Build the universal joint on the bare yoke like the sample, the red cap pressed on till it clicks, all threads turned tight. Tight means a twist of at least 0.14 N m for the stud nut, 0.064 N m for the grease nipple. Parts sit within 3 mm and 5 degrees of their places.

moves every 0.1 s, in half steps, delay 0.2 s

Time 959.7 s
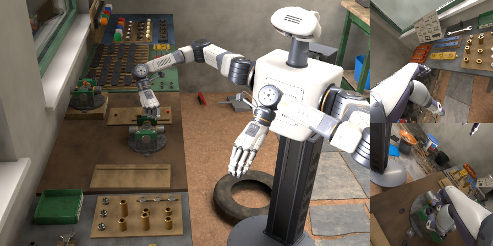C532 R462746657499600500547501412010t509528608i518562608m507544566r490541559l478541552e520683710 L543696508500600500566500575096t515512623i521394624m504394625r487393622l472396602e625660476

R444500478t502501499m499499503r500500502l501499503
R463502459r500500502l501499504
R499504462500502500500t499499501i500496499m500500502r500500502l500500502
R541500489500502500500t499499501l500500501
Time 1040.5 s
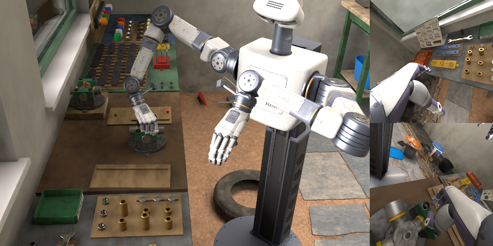C532 R460746624500600500562500421007t517531607i518563608m507544574r490540566l479539560e475638684 L527684506500600500566500575096t515512623i521394624m504394625r487393622l472396602e610647475

R500502530500492498500
R480502502500492500500t502502499
R485502481500492500500
R491502481
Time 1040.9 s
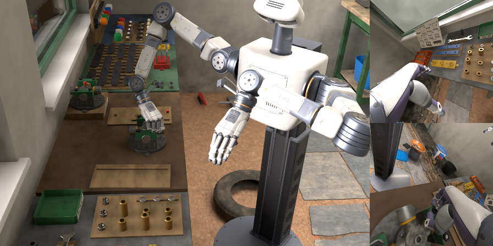C532 R464746630500600500566500425008t517530607i518563608m507544574r490540566l479539560e477634685 L527683507500600500566500575096t515512623i521394624m504394625r487393622l472396602e610647475

hold
Rt499500500
hold
hold
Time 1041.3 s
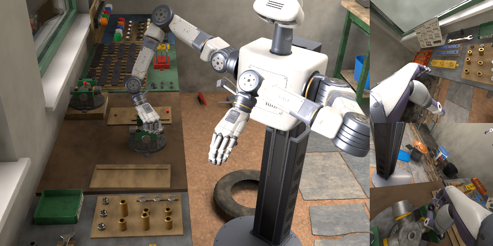C532 R462746627500600500568500427008t518531607i518563608m507544574r490540566l479539560e476637684 L527684506500600500566500575096t515512623i521394624m504394625r487393622l472396602e610647475

hold
R502500498
R502500498
Rt500501499
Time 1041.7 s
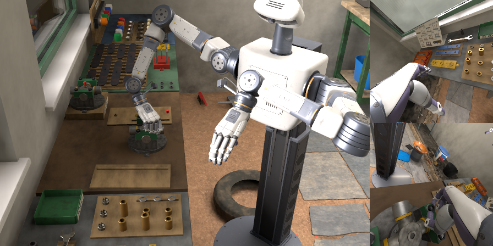C532 R462746628500600500568500427008t517530607i518563608m507544574r490540566l479539560e476637684 L527683506500600500566500575096t515512623i521394624m504394625r487393622l472396602e610647475

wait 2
R507500519
R506498531
R484496505
R460498469
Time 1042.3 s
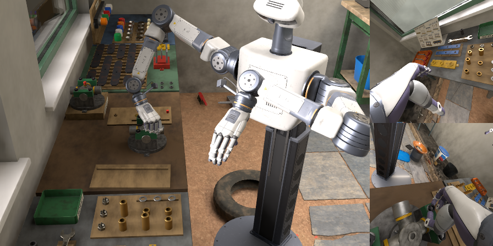C532 R463746629500600500568500427008t517531606i518564608m507544574r490540566l479539560e476636685 L527684506500600500566500575096t515512623i521394624m504394625r487393622l472396602e610647475

R475502456
R509502465i500497499
R540500499
R550498532
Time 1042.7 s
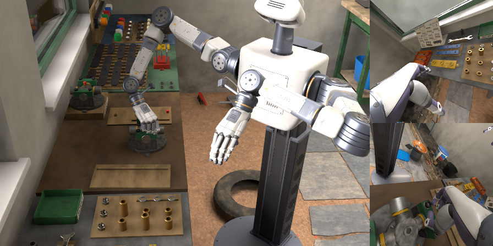C532 R459746625500600500568500427008t517531606i518564608m507544574r490540566l479539560e475639684 L527683506500600500566500575096t515512623i521394624m504394625r487393622l472396602e610647475

R525498546t502500500
R499500540t507502499
R464500501t504503499
R452500466t501501500
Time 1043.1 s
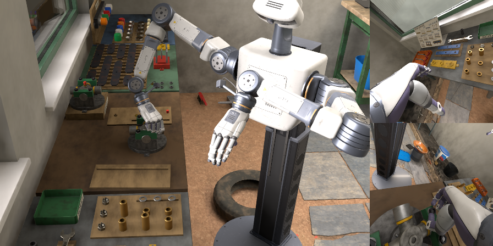C532 R465746629500600500569500427010t515529607i518563608m507544574r490540566l479539560e477634684 L527684506500600500566500575096t515512623i521394624m504394625r487393622l472396602e609647475

R474500452
R509502465t499500500e496514502
R542502499
R550498534
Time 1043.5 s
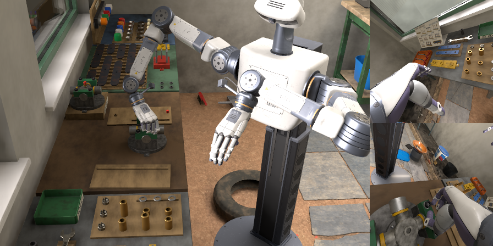C532 R459746625500600500568500427008t518531606i518564608m507544574r490540566l479539560e475639684 L527684506500600500566500575096t515512623i521394624m504394625r487393622l472396602e610647475

R526498548
R499500538t507503499
R464500501t505503499
R452500466t501501500
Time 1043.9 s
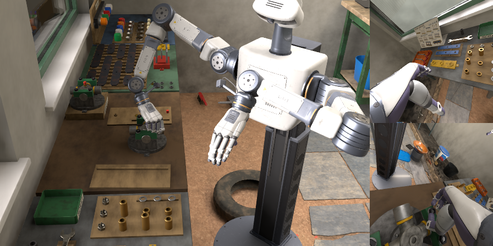C532 R465746629500600500569500427010t515529607i518563608m507544574r490540566l479539560e477635685 L527684506500600500566500575096t515512623i521394624m504394625r487393622l472396602e609647475

R469502454t499500500
R507502464
R542500499
R552498534
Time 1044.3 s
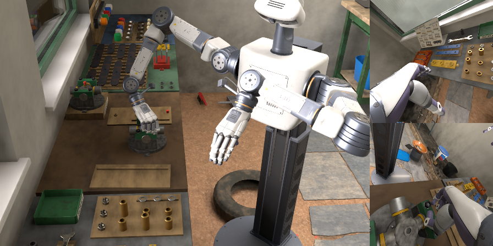C532 R459746625500600500568500427007t518531607i518564608m507544574r490540566l479539560e475640685 L527683506500600500566500575096t515512623i521394624m504394625r487393622l472396602e610647475

R526498548
R499500540t508502498
R466500501t506503498
R452500466t501501499
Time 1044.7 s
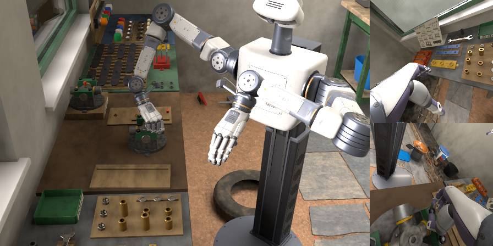C532 R465746629500600500568500427010t514529608i518563608m507544574r490540566l479539560e477635685 L527684506500600500566500575096t515512623i521394624m504394625r487393622l472396602e610647475

R470502452t499500500
R507504462
R540500499
R549496536
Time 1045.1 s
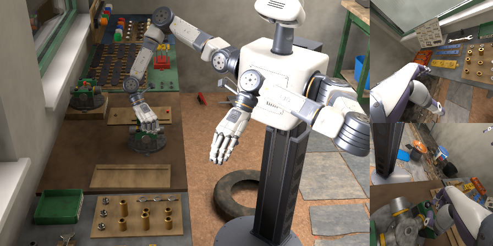C532 R459746625500600500568500427008t518531606i518564608m507544574r490540566l479539560e475640685 L527683506500600500566500575096t515512623i521394624m504394625r487393622l472396602e610647475

R526498548
R501500538t507502499
R464500501
R450500466t501501500
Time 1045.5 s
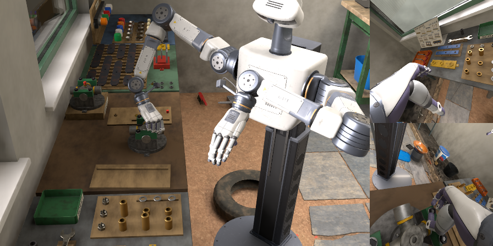C532 R465746629500600500568500427009t515529607i518563608m507544574r490540566l479539560e477635685 L527684506500600500566500575096t515512623i521394624m504394625r487393622l472396602e609647475

R470502452t499500500
R509504465
R542500499
R550496534
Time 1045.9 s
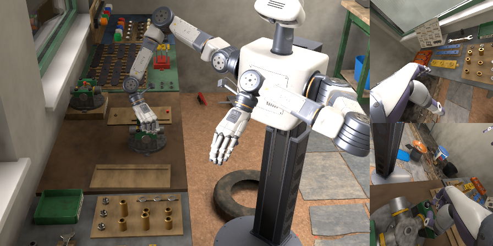C532 R459746625500600500568500427008t518531607i518564608m507544574r490540566l479539560e475640685 L527684506500600500566500575096t515512623i521394624m504394625r487393622l472396602e610647475

R526498548
R501502542t508503498
R464500503t506503498
R452500466t502501499
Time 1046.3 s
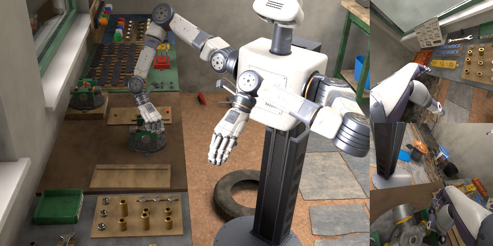C532 R465746629500600500569500427010t514529608i518563608m507544574r490540566l479539560e477635685 L527684506500600500566500575096t515512623i521394624m504394625r487393622l472396602e610647475

R470500452t500499500
R507502462t499499501
R540502499
R550498534t499500500
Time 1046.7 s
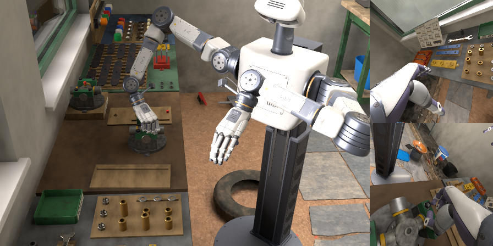C532 R459746625500600500568500427008t519531606i518564608m507544574r490540566l479539560e475640684 L527683506500600500566500575096t515512623i521394624m504394625r487393622l472396602e610647475

R525500544
R501504536t508503498
R486502505t507503498e500516506
R485500481t502501499
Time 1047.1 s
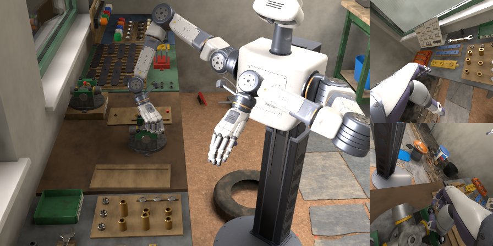C532 R465746629499600500569501427010t513529608i518563608m507544574r490540566l479539560e477635685 L527684506500600500566500575096t515512623i521394624m504394625r487393622l472396602e610647475

R492502479
R497502492t499500500
R500500498
hold
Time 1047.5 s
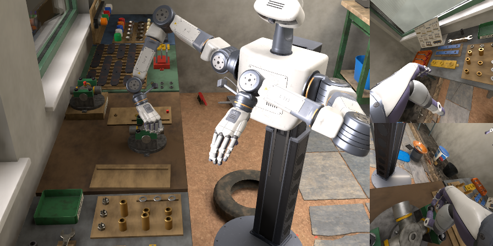C532 R463746628500600500568500427008t519531606i518563608m507544574r490540566l479539560e476638685 L527683506500600500566500575096t515512623i521394624m504394625r487393622l472396602e610647475

Rt499500500i501495500
R500502498500504500500
R498502498500506500500i500498500
Rt500507497i500496497m500500499r500500499l500501499
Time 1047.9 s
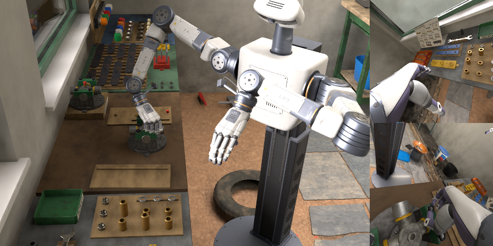C532 R463746627500600500568500427007t518531606i518562608m507544574r490540566l479539560e476638685 L527683507500600500566500575096t515512623i521394624m504394625r487393622l472396602e610647475

R498502500500502500500t501516492i502488492m500500497r500500497l500500498
Rt503524487i505480487l501500497
R498502498500504500500t503525485i505478485m500500497r500500497l501500497
R498502500500522500500m500500497r500500497
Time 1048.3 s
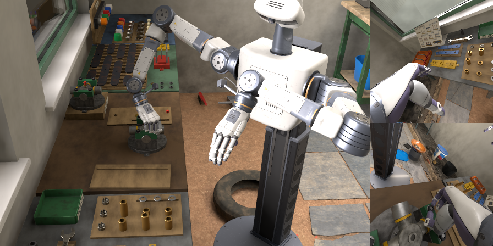C532 R463746627500600500566500425007t518531606i518561608m507544573r490540565l479539559e476638685 L527683506500600500566500575096t515512623i521394624m504394625r487393622l472396602e610647475

R498502500500542500500m500500497r500500497l500500498
R498502500500554500500m500500497r500500497l500500498
R500502500500556500500m500500497r500500497l500500498
R500502500500556500500
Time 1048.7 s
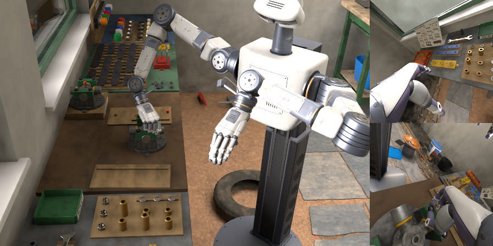C532 R462746627500600500554500416006t517532607i518561608m507544569r490540561l479539556e478636686 L527683506500600500566500575096t515512623i521394624m504394625r487393622l472396602e610647475

R500502498500554500500m500500497r500501498l500501498
R500502498500554500500
R500502498500552498500
R502502498500534498500m500501498r499501499l500501499
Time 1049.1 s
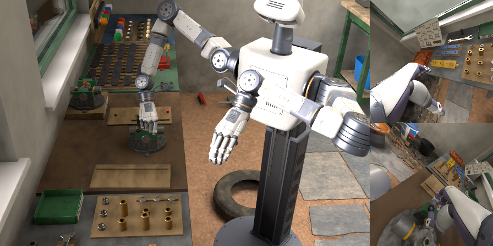C532 R462746628500600500517500402006t515532607i518561608m507544565r490540558l479540553e482632689 L527683507500600500566500575096t515512623i521394624m504394625r487393622l472396602e610647475

R504502496500514500500
hold
Rt508525484i505480486r500501499l500501499
Rt506519489i503484490
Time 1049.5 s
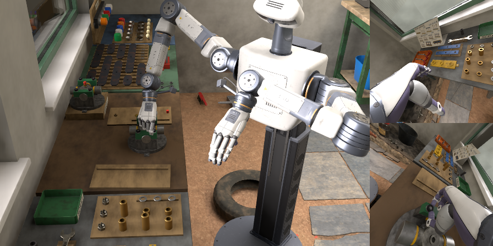C532 R461746628500600500492500400005t514532607i518560608m507545563r490542557l478541552e485631691 L527684506500600500566500575096t515512623i521394624m504394625r487393622l472396602e610647475

Rt502507497i501494497
Rt500499500i500501500r500499501l500499501
Rt500496500i499503500
R506502498t500494500i499506500
Rt502494501i499507500m500499505r500500503l500500502
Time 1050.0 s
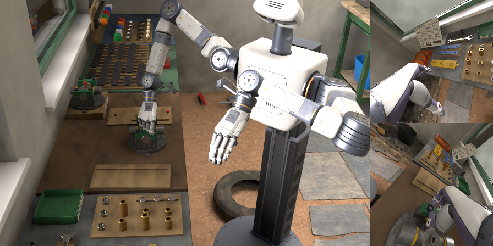C532 R462746628499600500492500400006t513532607i518560608m507545562r490542557l478541551e485631691 L527683506500600500566500575096t515512623i521394624m504394625r487393622l472396602e610647475

Rt504495500m500499506r500499504l500500503
Rt505497499i500502500m499500507l501499503
Rt503501499m499500506r500499505l502497504
Rt500503500m500500505l501498503
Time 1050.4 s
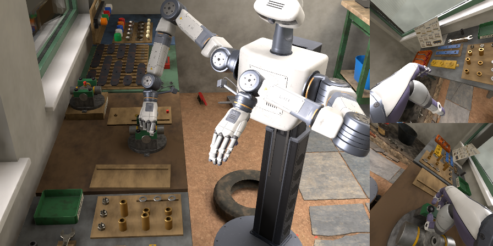C532 R462747628500600500492500400016t516525607i517567608m507544568r490541560l478541554e485631691 L527683506500600500566500575096t515512623i521394624m504394625r487393622l472396602e610647475

Rr500501503l501499502
Rm500500502r500500502l500500501
Rt500501499l500500501
R500500500500504500500r500500501
R500500500500526500500l500501501
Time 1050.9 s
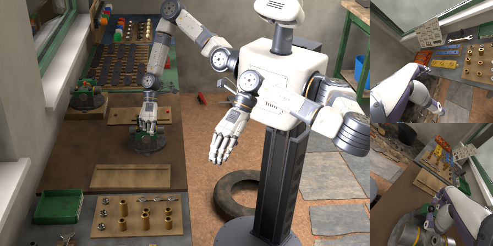C532 R462747628500600500492500400014t517526607i517567608m506544574r490540565l479538558e485631691 L527683506500600500566500575096t515512623i521394624m504394625r487393622l472396602e610647475

R500500502500550500500t501501499
R500500502500564500500
R502500502500560500500t500501500
R502500502500538500500t500500501
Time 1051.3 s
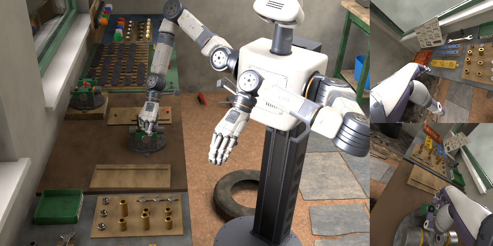C532 R462747628500600500468500405014t517527606i518567608m506544574r490540566l479539559e488632694 L527684506500600500566500575096t515512623i521394624m504394625r487393622l472396602e610647475

Ri500499500
R498500500
hold
Rt500505500i500495500
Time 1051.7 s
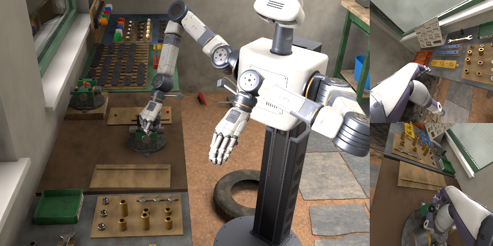C532 R462747628500600500447500415013t518527607i518567608m506544574r490540566l479539559e493637700 L527683506500600500566500575096t515512623i521394624m504394625r487393622l472396602e610647475

hold
Ri501495500
Rt500498499i500499500
Rt500507496i501493496m500500499r500500499l500500499
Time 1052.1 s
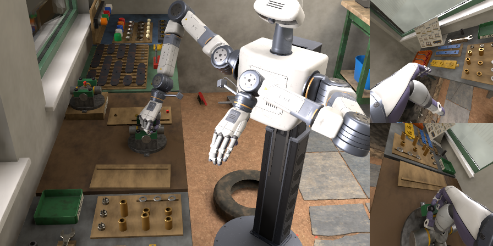C532 R462747628500600500447500415008t518530607i518563608m506544574r490540566l479539559e493636700 L527683506500600500566500575096t515512623i521394624m504394625r487393622l472396602e610647475

Rt502516492i503485491m500500497r500500497l500500497
Rt503524487i505480487m500500497l501500497
Rm500500497r500500497
Rt502525485i504478485m500500497r500500497l501501498
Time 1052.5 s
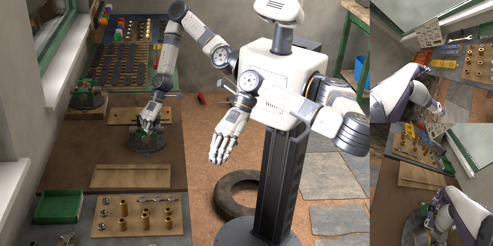C532 R462747629500600500447500415007t518530606i519561607m506544572r490540564l478539557e493636700 L527683506500600500566500575096t515512623i521394624m504394625r487393622l472396602e610647475

Rm500500497r500500497l500501498
Rt503524485m500500497r500500497l500500498
Rm500500497r500500497l500500498
hold
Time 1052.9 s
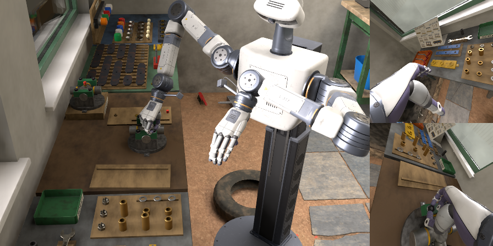C532 R462746629500600500447500415007t518531607i519561608m506544568r490540561l479540555e493636700 L527683506500600500566500575096t515512623i521394624m504394625r487393622l472396602e610647475

R498502498500504500500m500500497r500501498l500501498
R498502498500516500500
R500502498500528500500
R498502498500534500500i504477484m500501498r499501499l500501499e507520511
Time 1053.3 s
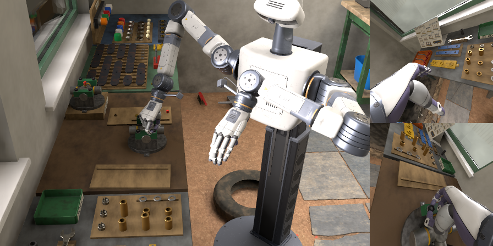C532 R462746629500600500445500416007t518531607i519561608m506544565r490541558l479541552e493636700 L527683506500600500566500575096t515512623i521394624m504394625r487393622l472396602e610647475

R498502498500536500500
R498502500500538500500
R498502500500538500500r500502499
R498504498500536500500
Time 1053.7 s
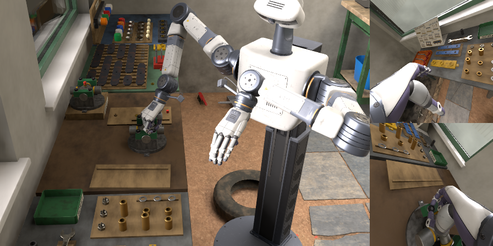C532 R463746629500600500427500432007t514531607i519561608m506545562r490542557l478542551e495640702 L527683506500600500566500575096t515512623i521394624m504394625r487393622l472396602e610647475

R498502498500536500500
R498502498500536500500
R498502500500534500500t509524484
R498502500500524500500
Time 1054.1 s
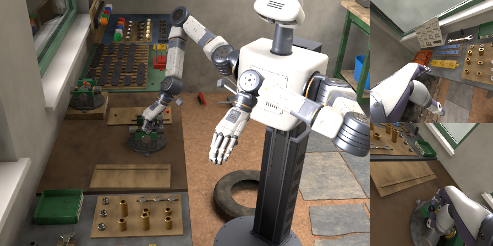C532 R463746629500600500412500453006t512532607i519561608m506545562r490543556l478542551e495644703 L527683506500600500566500575096t515512623i521394624m504394625r487393622l472396602e610647475

hold
hold
hold
Rt506513493i501488493
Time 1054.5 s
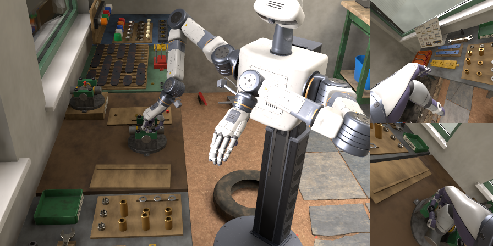C532 R463746629500600500406500465006t511532607i519560608m506545562r490543556l478542551e493647703 L527683506500600500566500575096t515512623i521394624m504394625r487393622l472396602e610647475

Rt500499500i500499500
Rt500497500i501502500
Rt500496500i501504500
hold
Rt500498500
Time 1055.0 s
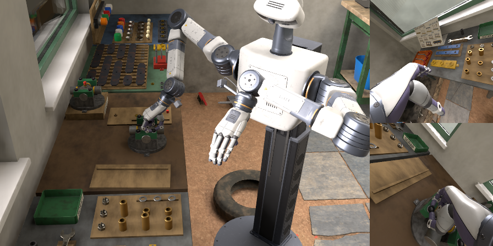C532 R463746629500600500406500465007t511531607i519561608m506545562r490543556l478542551e493647703 L527683506500600500566500575096t515512623i521394624m504394625r487393622l472396602e610647475

Rt500498500
hold
hold
hold
R500492500t503498500i499503500m500499505r500498503l500498504
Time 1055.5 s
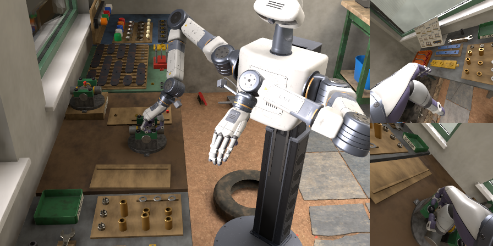C532 R462747629500600500406500466012t511527607i519564608m506545562r490543556l478542551e493647703 L527683506500600500566500575096t515512623i521394624m504394625r487393622l472396602e610647475

R498484500t504499500m500499506l500499503
R494474500500504500500t504500500m500500506r500498506l501498505
R486468499500508500500t503501500i499501500m500500506r500500504l500500503
R472474498500514500500m500500506r500500503l500500503
R456484499500522500500r500500502l500500502
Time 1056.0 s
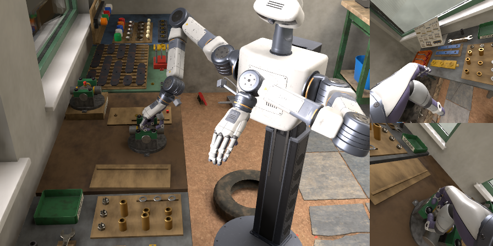C532 R462743629500600500406500467014t515526607i518567608m506544568r490541560l478540555e494645703 L527683506500600500566500575096t515512623i521394624m504394625r487393622l472396602e610647475

R448492498500526500500t501500499r500500502
R446496498500528500500r500500502l501500501
R454502496500524500500r500500502l501500501
R464508497500518500500
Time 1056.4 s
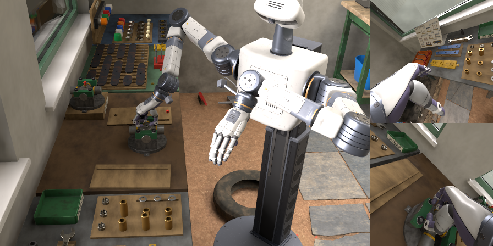C532 R454739628500600500402500481014t517527607i517567608m506544574r490541564l478540558e493646702 L527683506500600500566500575096t515512623i521394624m504394625r487393622l472396602e610647475

R480510498500510500500r500499501l500499501
R492510499
R498508500502502502500
hold
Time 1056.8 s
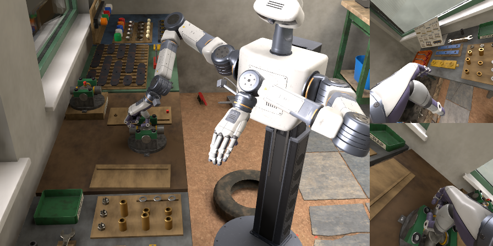C532 R446740628500600500400500494014t517527606i517567608m506544574r490541566l479539559e488650700 L527684506500600500566500575096t515512623i521394624m504394625r487393622l472396602e610647475

R500500500500500500500
hold
R500500502
hold
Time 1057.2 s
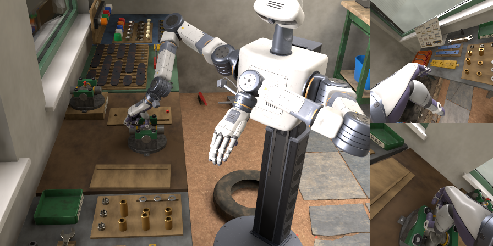C532 R446741628500600500400500495014t517527606i517567608m506544574r490540566l478539560e487651699 L527683506500600500566500575096t515512623i521394624m504394625r487393622l472396602e610647475

hold
hold
R502504500500510500500
R502506500500520500500
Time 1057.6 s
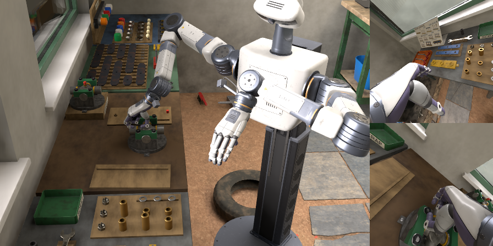C532 R446741628500600500400500495014t517527606i517567608m506544574r490540566l478539560e487651699 L527683506500600500566500575096t515512623i521394624m504394625r487393622l472396602e610647475

R502508500500526500500
R500512500500528500500
R500514500500524500500
R502514500500516500500
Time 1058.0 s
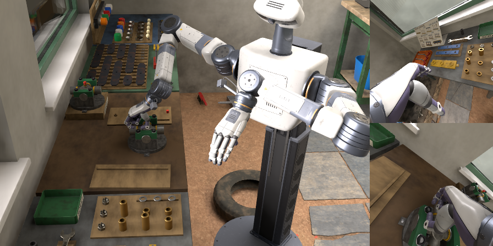C532 R446743628500600500400500510014t517527606i517567608m506544574r490540566l478539560e485653698 L527683506500600500566500575096t515512623i521394624m504394625r487393622l472396602e610647475

R502514502500508500500
R500512500
R500508500
hold
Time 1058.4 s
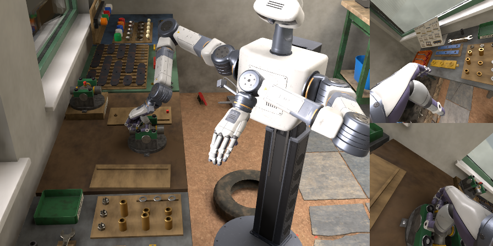C532 R446746628500600500402500520014t517527606i517567608m506544574r490540566l478539560e481656695 L527683506500600500566500575096t515512623i521394624m504394625r487393622l472396602e610647475

R500500500
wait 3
Rt500505500i500495500
hold
Ri501495500
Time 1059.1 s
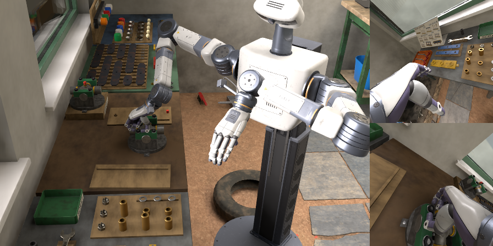C532 R446746628500600500402500520014t517527606i517567608m506544574r490540566l478539560e481656695 L527683506500600500566500575096t515512623i521394624m504394625r487393622l472396602e610647475

Ri501495500
Rt500497500i501495500
Rt500498500i500499499
Rt500502499i500497498m500500499r500500499l501500499
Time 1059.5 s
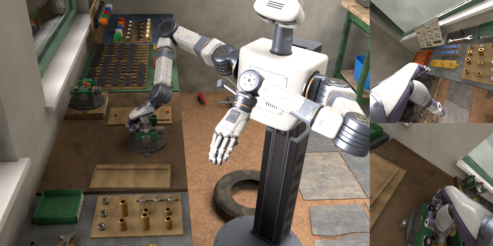C532 R446746628500600500402500520007t517531606i518561609m506544574r490540566l478539560e481656695 L527683506500600500566500575096t515512623i521394624m504394625r487393622l472396602e610647475

Rt501506498i501494497m500500497r500500497l501500497
Rt501507497i501493496
Rm500500497r500500497l501500497
Rt501508497i502491496m500500497r500500497l501501497
Rm500500497r500500497
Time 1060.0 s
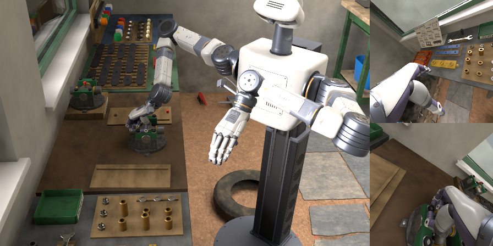C532 R446746628500600500402500520007t517531606i518561608m506544571r490540563l479539557e481656695 L527683506500600500566500575096t515512623i521394624m504394625r487393622l472396602e610647475

Rm500500497r500500497l500500498
Ri501490495m500500497r500501497l500500498
hold
Rt501513493i503485491m500500497l500501499
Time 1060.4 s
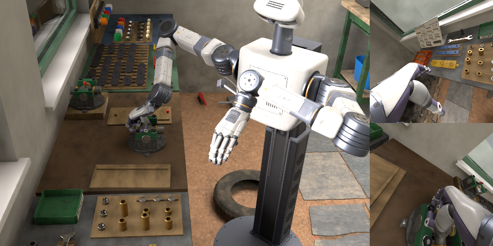C532 R446746628500600500402500520007t518531607i519561609m506544568r490540560l479540554e481656695 L527683506500600500566500575096t515512623i521394624m504394625r487393622l472396602e610647475

R500502500t503521488i505478486m500501498r499501499
R500502500500512500500t503523486i505476484m500501498l500501499
R502502498500534500500t503524485i505476483r500501499l500501499
R502502500502548500500r500501499
